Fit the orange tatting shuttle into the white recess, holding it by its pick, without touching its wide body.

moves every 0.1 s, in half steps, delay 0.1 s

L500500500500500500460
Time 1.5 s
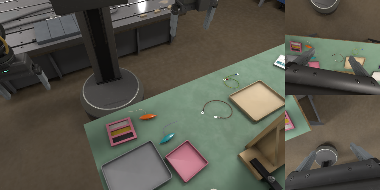C552 R407610339500600500405500468110e357524371 L538584383500600500595500532110e549506444

L497504497500512500460
L495508491500530500460
L491516484501554502460
L485526477501576502460
L484532476502588501460
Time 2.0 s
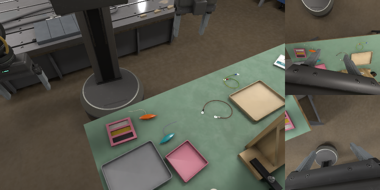C552 R407610339500600500405500468110e358524371 L537586381500600501600500506067e548506442

L484532476502594501460
L487534477502594501468
L487534477502594501500e482524468
L487536479502594501500e486532467
L489538478502594501500e484530469
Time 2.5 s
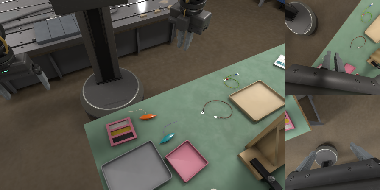C552 R407610339500600500405500468110e357524371 L533595374500600504572503430014e541510434

L489538478502594499500e479524471
L488536481501594498500e479522473
L488536483501594498500e482526474
L490538482501592498500e485526477
L492538480501592498500e487528479
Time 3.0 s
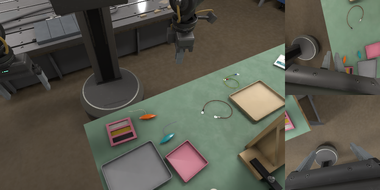C552 R407610339500600500405500468110e357524371 L530605369504600505496505400014e537517427

L492538480501594498500e494532479
L492538480501594496500e497532482
L490540482501594496500e498526488
L490538480499594496500e500528487
L490538480499594496500e508530491
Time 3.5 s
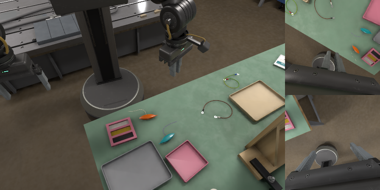C552 R407610339500600500405500468110e358524371 L528615364510600501423508436014e534524422

L490538480499594496500e510532493
L489538478497594497500e513532496
L489538478497594497500e511528497
L487538479497594497500e514530498
L487538479498594499500e512526498
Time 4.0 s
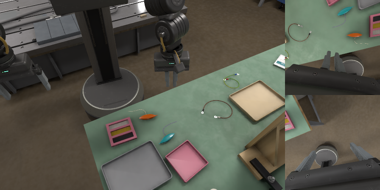C552 R407610339500600500405500468110e357524371 L525625358509599491402510514014e536532420

L487538479496594499500e511530497
L485536477496594499500e507528496
L483536478496594499500e507534496
L485534477496588499500e503530495
L485530479496582499500e500532494
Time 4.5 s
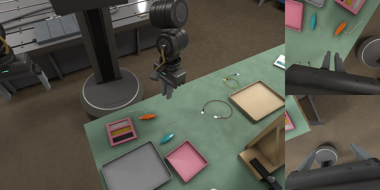C552 R407610339500600500405500468110e357524371 L521635353499599484444512582014e538540418

L487524483496564501500e496526493
L490518488498540501500e494520494
L496510493498520501500
hold
hold
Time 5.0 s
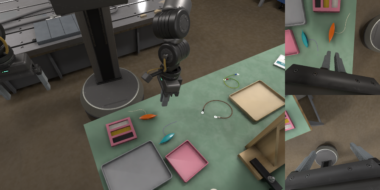C552 R407610339500600500405500468110e357524371 L518640349492598484482514597014e537545417

hold
L499500498
L493506490
L488512481
L484516476
L484520476
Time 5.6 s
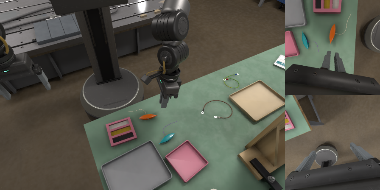C552 R407610339500600500405500468110e358524371 L517641347492598484481514597014e535547415

L485526479
L491528484
L495530491e485536492
L496528495e491532497
L499524498e495522497
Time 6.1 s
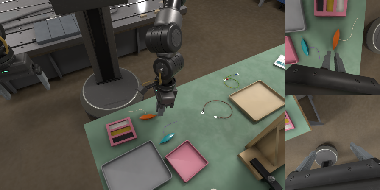C552 R407610339500600500405500468110e358524371 L514647343492598484481514597014e528554412

L500516500e498514501
hold
hold
hold
hold
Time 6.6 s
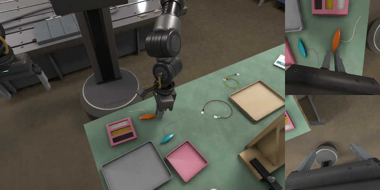C552 R407610339500600500405500468110e357524372 L514650342492598484481514597013e527558411

L500502500500500500486
hold
hold
hold
L500496500
L500486500
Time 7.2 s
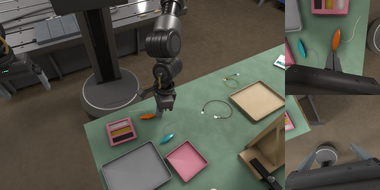C552 R407610339500600500405500468110e358524372 L514651342492598484481514597001e527558411

L502476499
L500472500
L500476500
hold
hold
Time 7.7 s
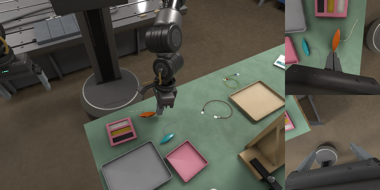C552 R407610339500600500405500468110e358524372 L514646342492598484481514597001e528554412

hold
L485496498501498498500
L467492493500494494500
L446488487499490490500
L432488481500488487500
